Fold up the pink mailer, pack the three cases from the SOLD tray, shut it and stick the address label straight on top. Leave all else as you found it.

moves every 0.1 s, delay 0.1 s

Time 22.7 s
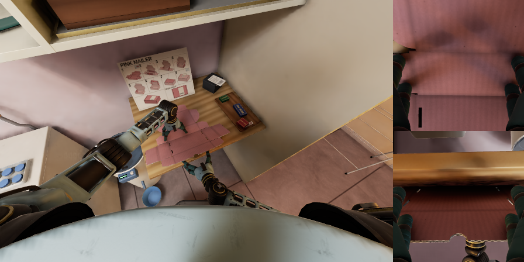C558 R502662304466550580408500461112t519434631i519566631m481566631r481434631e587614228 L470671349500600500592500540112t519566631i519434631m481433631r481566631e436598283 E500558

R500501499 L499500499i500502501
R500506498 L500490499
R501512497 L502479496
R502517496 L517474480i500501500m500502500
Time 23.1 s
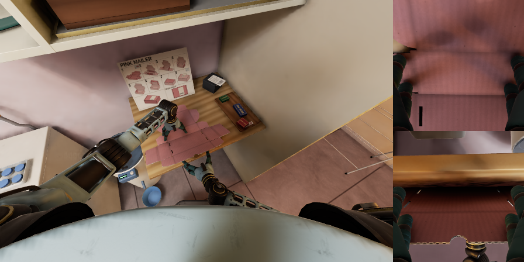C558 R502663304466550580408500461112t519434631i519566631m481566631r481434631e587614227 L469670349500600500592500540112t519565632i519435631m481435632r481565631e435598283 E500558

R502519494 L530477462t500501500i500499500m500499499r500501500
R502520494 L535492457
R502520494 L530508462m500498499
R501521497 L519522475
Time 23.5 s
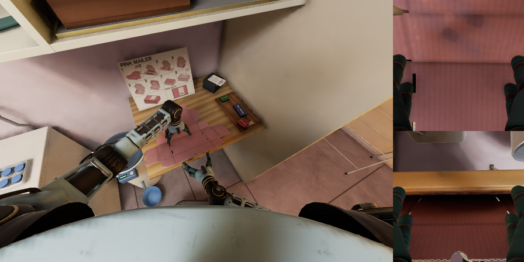C558 R503668303466550580408500461112t519434631i519566631m481566631r481434631e586614226 L477665340500600501592500540112t519566632i519434631m481435632r481566631e432601279 E500558

R501519500499500499500 L510528486e507505495
R498506505496500498500 L505523493
R495491511492501496500
R492480518487501494500
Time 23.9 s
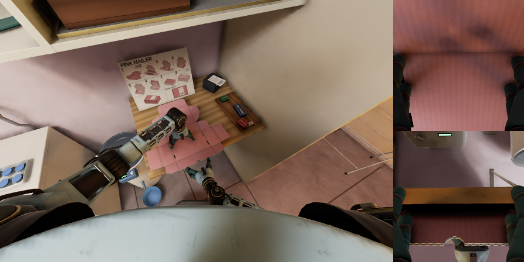C558 R503674303466551579408500461112t519434631i519566631m481566631r481434631e584615227 L481670336500600500592499540112t519566632i519434631m481433631r481566631e434604277 E500558

R490477523482501493500
R487480528480500492500 Lm500502501
R484485532479500492500m500497501 Lm500503501
R483493534479501492500m500495502
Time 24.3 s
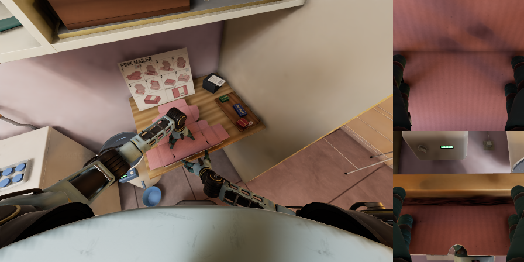C558 R501668309471566569408501460112t519434631i519566631m481570629r481434631e583615235 L481671337501600500592499540112t519566632i519434631m481431630r481566631e434604278 E500558

R483498533481501493500m500494503 Lm500505502
R488501524486501495500m500493503 Lr500499500
R491499512490501497500m500493503 Li500501500
R490489496487501495500 Lm500505502
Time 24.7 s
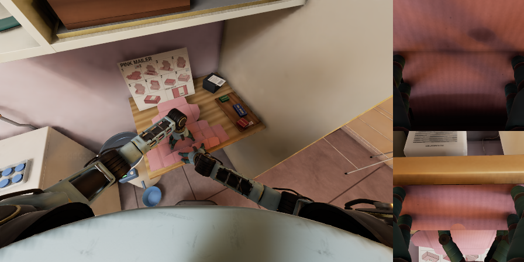C558 R497668317476579556408500460112t519434631i519566631m481568630r481433631e576616246 L481672336500600500592500540112t519567631i519433631m481433630r481566631e434604277 E500558

R486477485482501492500m500494503 Lt500499499
R483464481480500491500m500495502r500502501 Li500502500
R483457485482500492500
R484460500487500494500 Lm500506502
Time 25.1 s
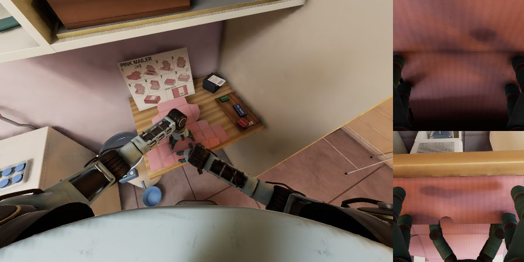C558 R493662313482589543408500461112t519434631i519566631m481562633r481434631e570616251 L481672336500600500592500540112t519566630i519433630m481433630r481567631e434604277 E500558

R484470515m500501499 Li500502501
R486494522m500503499 Lr500498501
R489518522m500504498r500499500 Lt500498501
R493537516 Li500502501
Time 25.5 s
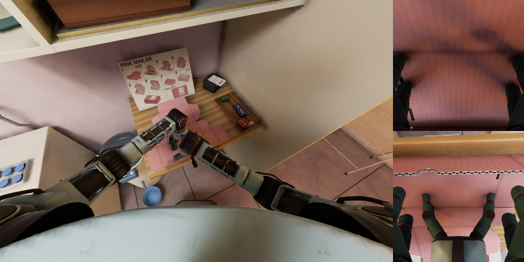C558 R489654317486593535408500461112t519434631i519566631m481563632r481434631e562615258 L481672336500600500592500540112t519567630i519433630m481433630r481567630e434604276 E500558

R496546511 Lm500506502
R498542506 Lt500498501m500506503
R499534503 L499502498i500503501r500497501
R500521501 L499494499t500498502i500503502m500507503
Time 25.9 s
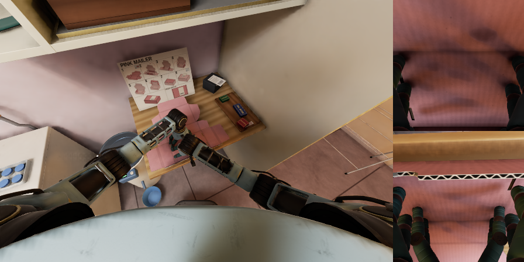C558 R487667321486593534408500461112t519434631i519566631m481566631r481433631e559614259 L481672336500600500592500540112t519567630i519433631m481433631r481567631e434604276 E500558

L499485500500500500500
R500504499 L499484500
Li500499500m500501500r500500501
Lt500501499m500496498r500501500
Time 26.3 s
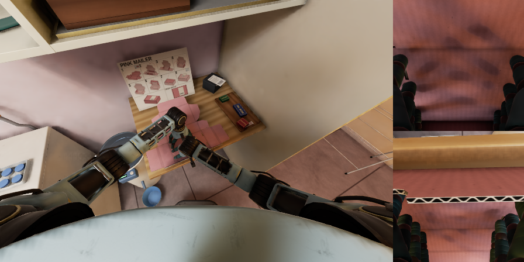C558 R487670321485593534408500461112t518433631i519566631m481566631r481433631e558614259 L481668336500600500592500540112t519565632i519436632m481439633r481564631e433604276 E500558

Li500498499m500495498
hold
hold
L484484494503500495500t500489500i500512500m500511500r500489500
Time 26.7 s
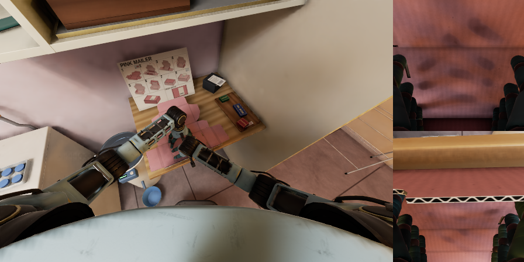C558 R487670321485593534408500461112t518433631i519566631m481566631r481433631e558614259 L481668336500600500592500540112t519566631i519434632m481435632r481565631e433604276 E500558

Rt501502501 L466470489507499489500t500488500i500512500
L446464487513500481500t500489499m500511499r500489499
L434467489518501476500t500490499i500509499m500509499r500490499e414493443
L430472499522503473500t500489499i500510499m500510499r500490499
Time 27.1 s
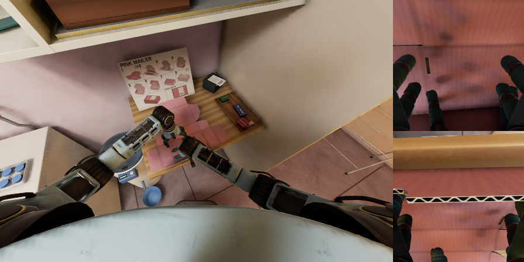C558 R487670321486593534408500461112t518433631i519566631m481566631r481433631e558614259 L471660333512599508591486540092t519554631i519445632m481446631r481554631e421605270 E500558

L431475511525504471500t500487500i500510499m500511500r500489500
L437476527527504470500t500487501i500511500m500512500r500488500
R501504499500500500500 L443478540527503470500t500487500i500512500m500512500r500488500
R502505500495500497500 L452489545526502473500t500493500i500512500m500512500r500488500
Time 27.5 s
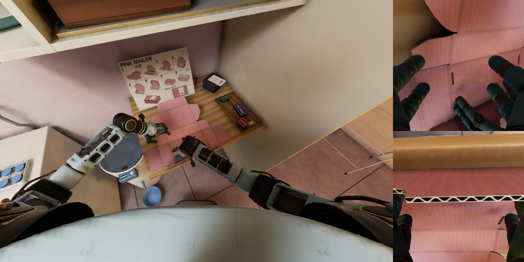C558 R487670321485593534408500461112t519433631i519566631m481566631r481433631e558614259 L452653337542586529582450528066t519539631i519457631m481458631r481542631e399600253 E500558

R502506500488500494500t500503501 L461503543522501477500t500495500i500511500m500505500r500494500
R502507500483499492500 L476521531516500485500t500497500i500505500m500505500r500495500
R502507500480499491500 L489534520509499491500t500499500i500501500m500501500r500499500
R503507499479499491500 L503536513505498492500t500493499i500509499m500511499r500489499
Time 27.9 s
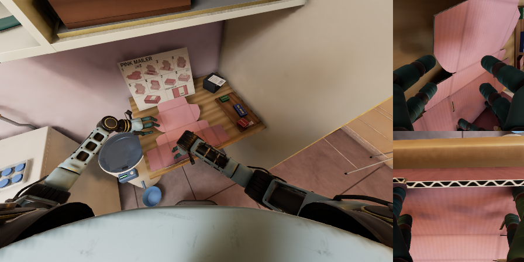C558 R488670321490597523408500461112t518434631i519567631m481566631r481433631e555613262 L442653350561566544568428514048t519532631i519467631m481466631r481534631e399600251 E500558

R503507498480499491500i500498501 L513532511503497489500t500499500i500502500m500503500r500497500
R503506497485499494500t501502501 L521521514503496483500t500494499i500510498m500510498r500490498
Ri500497502 L526511518503495479500t500502500i500498500m500498500r500502500
Rt502502501i500496502 L529505521504495475500
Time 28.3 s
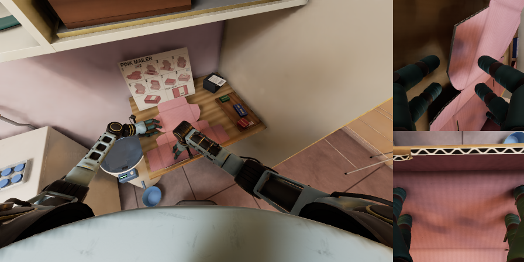C558 R488671321498600506408501460112t518434631i519568630m481566631r481433631e547608268 L444662353566558548560421513041t519529631i519472631m481472631r481528631e408606254 E500558

Ri500496502r500501500 L530500520505495476500t500503501
Ri500495502 L527495507506498484500
R503504497 L524491493508501494500
Rr500501500 L519488480511504503500
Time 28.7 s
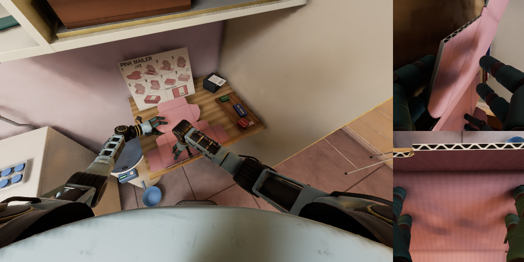C558 R488671321499600502409500459112t518434631i519568631m481566631r481433631e546607269 L453662359576537553537408510044t519530631i519470631m481470631r481530631e419608261 E500558

Rt502502500i500494502m500500501 L518486474514507508500
L516485472520512511500
Ri500494502r500502500 L516485472526516514500
Ri500493502 L515486472532520516500
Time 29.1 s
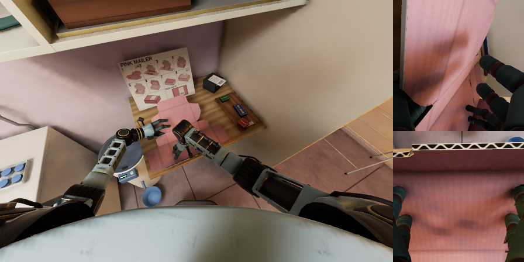C558 R488671321499600502409500459112t519434631i519568631m481566631r481433631e546607269 L458659352578534553544411493045t519530631i519470631m481469631r481530631e418611253 E500558

Rt501501501 L514489473535521517500
Rt500501501 L511498475537521517500m500502500
L508508478539521516500
Ri500494502r500501501 L507516481540521515500m500503500
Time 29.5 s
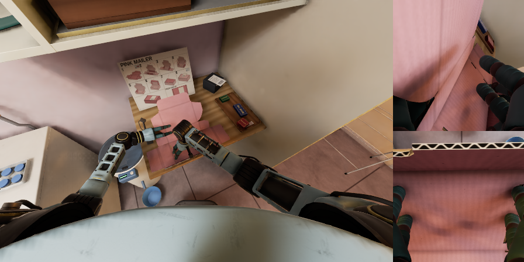C558 R488671321499600502409500459112t520434631i519566631m481566632r481434630e546607269 L462656345582531548553426458045t519530631i519469631m481468631r481530631e417613246 E500558

Rm500500499 L505521483540521515500
Rt500502501 L505522484540520515500
L504521484538519515500i500503500m500501500
L503516487528514511500m500499500
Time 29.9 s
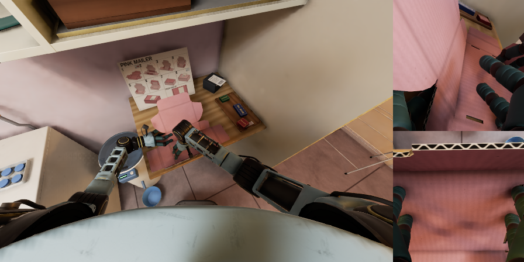C558 R488671321499600502409500460112t519434631i519566631m481566631r481434631e546607269 L463662339588525541547465419048t519530631i519466631m481470631r481530631e421614248 E500558

L502509492i500505500
Rt499502501m500501500 L502504496507504503500i500506500
Ri500494503 Li500507500
Li500508500
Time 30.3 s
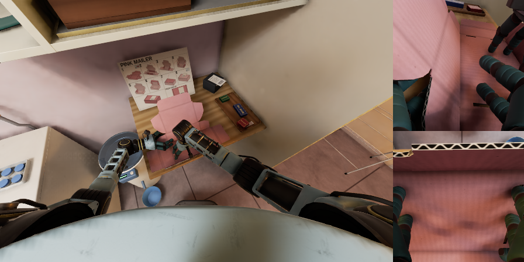C558 R488671321499600502409500460112t519434631i519566631m481566631r481434631e546607269 L464665337590524537541485410049t519530631i519465632m481469631r481530631e423614251 E500558

Li500509499
Ri500494502 Li500509499
Li500509499
Li500509499
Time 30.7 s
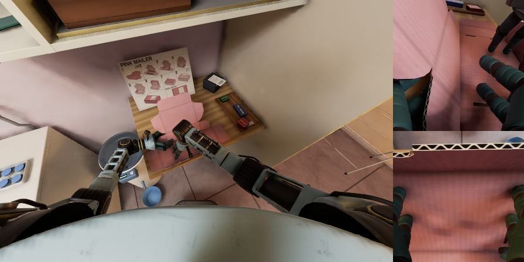C558 R488671321499600502408500460112t518434631i519566631m481567631r481434631e546607270 L464665337590524536540486410047t519530631i519467632m481469631r481530631e423614251 E500558

Rm500499500 Li500509498
Rt500502500 Li500509498
L501499498t500495500i500503499m500505500r500495500
Rr500500501 Li500501500
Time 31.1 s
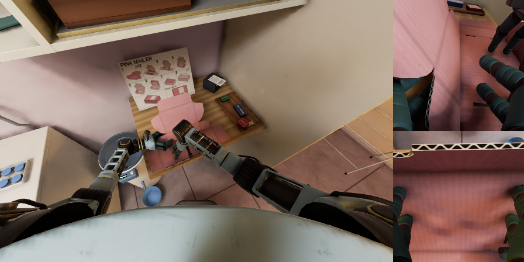C558 R488671321499600502408500460112t518434631i519566631m481566631r481434631e546607269 L464665337590524536540486410045t519530631i519470631m481469631r481530631e423614251 E500558

Rm500499501 L501499497500499500500t500495500i500499500m500505500
Rt500501501 Lt500494500m500505500r500495500
Lt500494500i500501500m500505500r500495500
Ri500495502 Lt500494500i500501500m500505500
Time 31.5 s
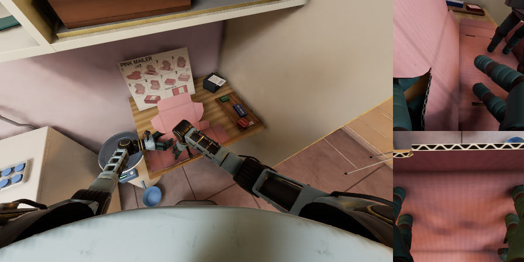C558 R488671321499600502409500460112t518434631i519566631m481566631r481434632e546607270 L464665336590524537541486410042t519525631i519466631m481474631r481525631e423614250 E500558

Lt500494500i500501500m500505500r500496500
Rr500500499 Lt500494500i500500499m500505500r500496501
Lt500494500m500505500r500496500
Lt500494500m500505500r500495500
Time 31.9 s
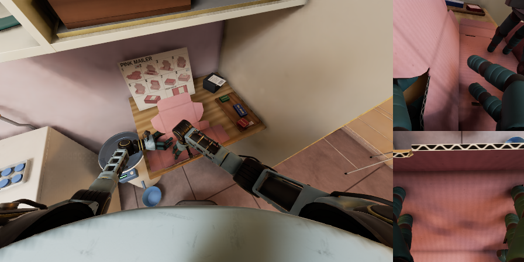C558 R488671321499600502409500460112t518434631i519566631m481566631r481434632e546607270 L464665336590524537541485410037t519517631i519464632m481480631r481521631e423614250 E500558

Lt500494500i500501500m500501500r500494500
Lt500494500i500501500m500500499
R503500498501500500500 Lt500494500r500495500
R503489498504499501500r500501500 Lt500494500i500501500r500495500
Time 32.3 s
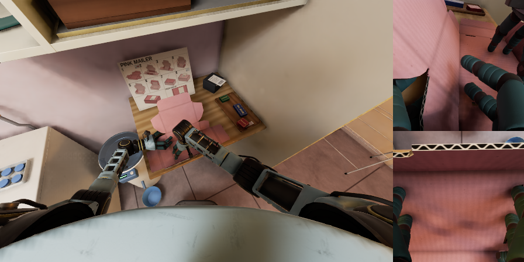C558 R488671321499600502409500460112t518434631i519566631m481566631r481434631e546607269 L464665336590524537541485410030t519509631i519463631m481481631r481514631e423614250 E500558

R503478498507499503500 L502499497i500501500r500495500
R502467498509499504500 L504499492i500501500m500499501r500495500
R502466497509500504500i500501499r500499500 L505498489t500498499i500503500m500501500r500497499
R501475497506500503500t500499499i500504498r500499500 Lt500492496i500514498m500511496r500488494
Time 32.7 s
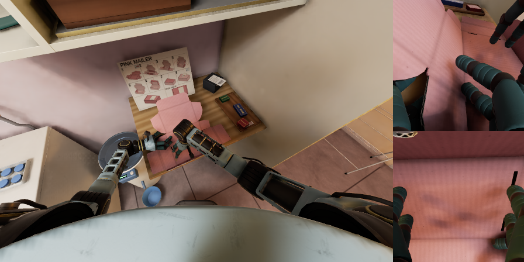C558 R488665320496600509409500459110t518435632i519562633m481566631r481435631e549608268 L464665335590524537541485410026t519504631i519462631m481481631r481511632e422614249 E500558

L503499494t500485491i500528494m500524490r500477487
R501494499 Lt500480487i500539488m500532483r500468479
Lt500486490i500533489m500525486r500472481
Lt500493495i500523491
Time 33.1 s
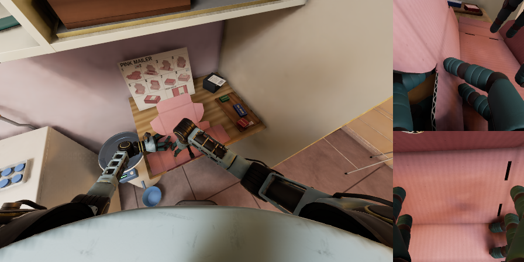C558 R488660320494599513409500459112t518434631i519565631m481566631r481434631e552610267 L465665334590524537541485410000t519492624i519476629m481491628r481506629e422615247 E500558

Rm500500499
hold
hold
Rm500501500
L502500499
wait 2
B498499500
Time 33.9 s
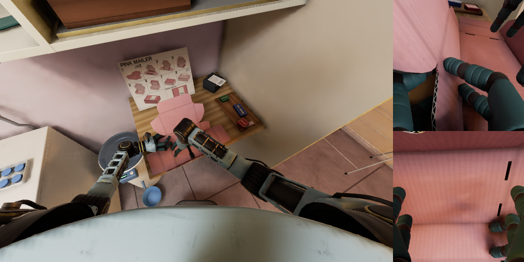C558 R488660320495599512409500459112t518434631i519565631m481566631r481434631e552610267 L465665334590524537541485410000t519491624i519477629m481492628r481506629e422615247 E500558

B489495500
L501499498 B478490500
B473488500
Lm500522486 B480491500
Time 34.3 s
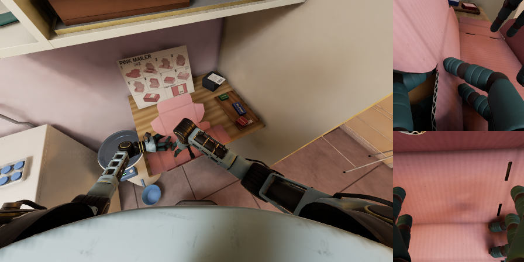C559 R489661319495599512409500459112t518434631i519565631m481566631r481434631e553610264 L466666332590524537541484410000t519491624i519477629m481492628r481506629e424614244 E500558

hold
R499502505500500500500
hold
hold
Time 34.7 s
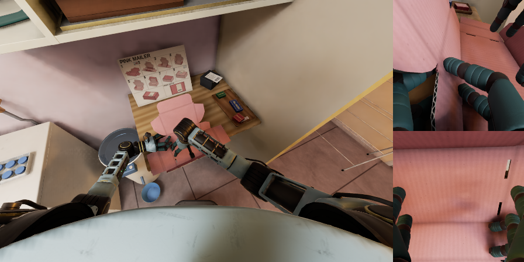C558 R488660322494599513409500459112t518434631i519565631m481566631r481434631e551610269 L464665335590524537541486410000t519492624i519477629m481492628r481506629e421615249 E500558

hold
hold
hold
hold
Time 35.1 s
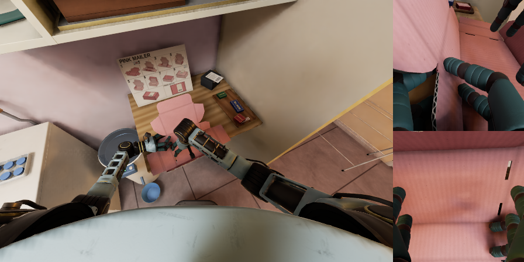C558 R488660320494599513409500459112t518434631i519565631m481566631r481434631e552610267 L465665334590524537541485410000t519492624i519477629m481492628r481506629e422615247 E500558

hold
R508479501502496501500t500506500i500494500m500494500r500506500 L501501500503500501500
R517460503505492501500t500513500i500488500m500488500r500513500 L501500497506500503500
R534460516508486500500t500513500i500488500m500488500 L502500496508500504500
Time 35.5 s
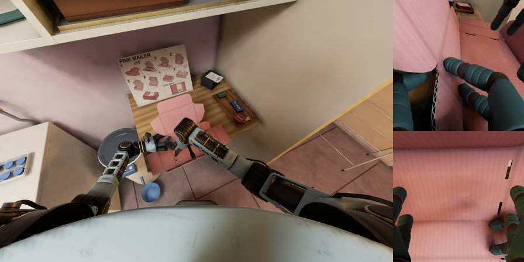C558 R489658320494599514409500458110t518437631i519563631m481564631r481436631e553610266 L465666333590524537541486410000t519492624i519477629m481492628r481506629e423615246 E500558

R548474531509480499500t500512500i500489500m500489500r500511500 L503500495509500505500
R558489546509476498500t500512500i500489500m500489500r500511500 L503502496510500505500
R562497553509474497500t500513500i500488500m500489500r500512500 L503502497510500505500
R564499556510474497500t500512500i500489500m500489500r500512500 L502502497510500505500
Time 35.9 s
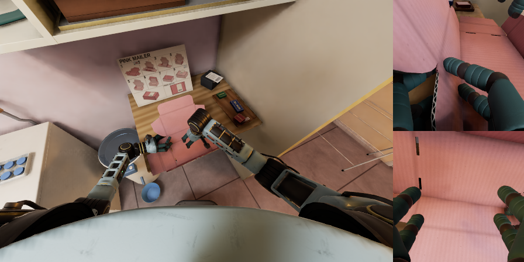C558 R502650330491597521420505440080t518453631i519549631m481550631r481450631e564609270 L465666333589525539542496409000t519492624i519477629m481492628r481506629e423615245 E500558

R564500556510474497500t500512500i500489500m500489500r500511500 L501502496510500505500
R564500555510475497500t500512500i500489500m500489500r500512500 L501502496511500505500
R561500553510476497500t500505500i500488500m500489500r500512500 L501501496510500505500
R546500539508482498500t500505500i500490500m500489500r500510500 L501501497508500504500t499494496
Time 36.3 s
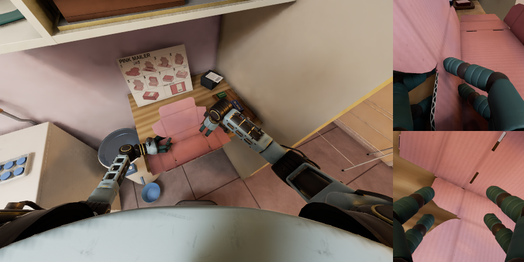C558 R521650347487595527439514422052t518468631i519537631m481538631r481464631e577603274 L466667332587525542542507409000t519491624i519477629m481492628r481506629e423616242 E500558

Rt500503500i500495500m500495500r500505500
R512499509i500496500m500495500r500503500
Rt500506499i500491498m500492498r500509498
Rt500501500i500499500m500499500r500501500
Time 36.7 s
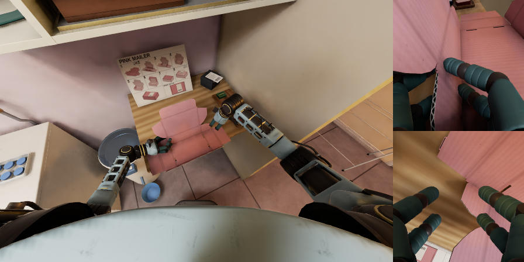C558 R530650355485594531450519416042t518471631i519529631m481530631r481471631e583600276 L466667332587525543541513410000t519492624i519477629m481492628r481506629e424616241 E500558

Rm500499500
R499500501i500503500
R495505510502500501500r500499500 L501500499502500501500
R491510521504500502500 L501500498504500501500
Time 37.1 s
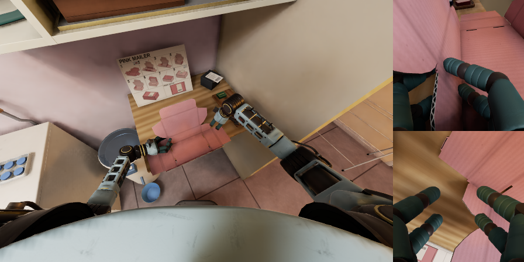C558 R531650356485594531450520416039t518472631i519528631m481528631r481472631e583600276 L466667332587525543541513410000t519492624i519477629m481492628r481506629e424616241 E500558

R489515531505501502500 L501500498505500502500
R488517533505501502500 L501500498506500502500
R493523519498501499500 L501500498
R498528499491501496500
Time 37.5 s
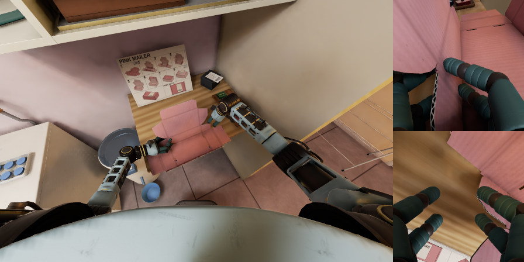C558 R528655365483592535449522417040t518472631i519528631m481528631r481472631e577599279 L466667331586525545541517411000t519492624i519477629m481492628r481506629e424616240 E500558

R504527478484503496500 L501500499502501501500
R506522464480507498500
R502517456480515503500 L500500499
R496517452481524506500m500506501 Li500521492
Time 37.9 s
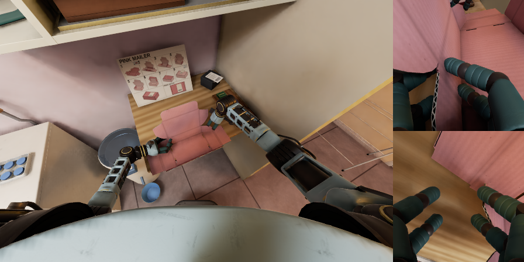C558 R528661361486596523447513416040t518472631i519528631m481523630r481472631e572598282 L466667331586525545541519411000t519492624i519478629m481492628r481506629e424616239 E500558

R485517454485532510500m500509502 Lt500492495i500519492m500523485
R474511461489537512500m500509501
R466505470493538513500m500507501
R462503479496536513500e484519478
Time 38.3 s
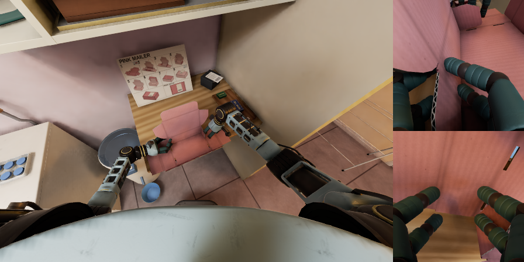C558 R523666346481598511422491438040t518472631i519528631m481528631r481472631e573603276 L466667331586525544540520411000t519492624i519478629m481491628r481505629e424616239 E500558

R461501491498530511500
R465500499499524508500
R475499503499516505500m500501500
R487497501499510502500
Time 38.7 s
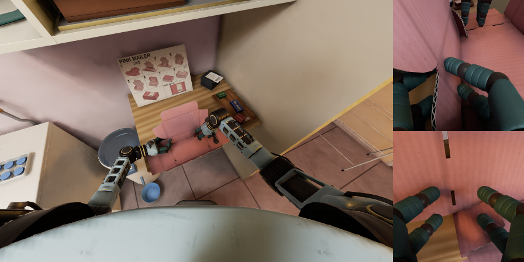C558 R512667343474595515408481466040t518472631i519528631m481531631r481472631e568608270 L466667331586525544541520411000t519492624i519478629m481491628r481505629e424616240 E500558

R501485492497513502500
R511472483494520502500m500500501 Li500521492r500474482
R520464477489529503500m500499500
R525464476486535503500
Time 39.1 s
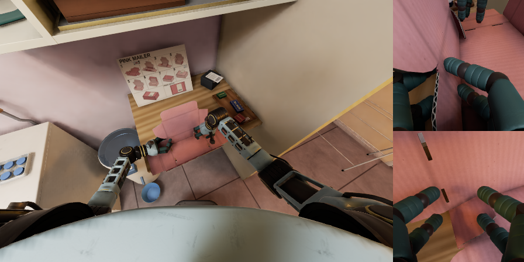C558 R511664342474595516405478478040t518472631i519528631m481531631r481472631e567609269 L466667331586524544541519411000t519492624i519478629m481491628r481505629e425616239 E500558

R530472478484539504500m500499500
R534481479484541504500m500499500
R537490480484542504500m500499500
R538496480484542504500
